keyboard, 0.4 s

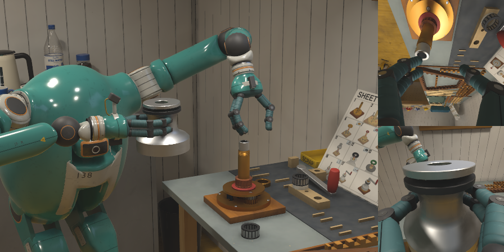R -76 376 1422, 94 1 35, 35 -1 -94, 64, tips 0 -41 145, 12 40 146, -12 40 146. L 173 431 1556, 18 90 -41, 92 -1 39, 61, tips 0 40 145, 12 -39 146, -12 -39 147. Base. Camera 659, 0 26 96, 100 2 0

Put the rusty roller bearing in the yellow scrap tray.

R> x14 L> a28 f57 s14
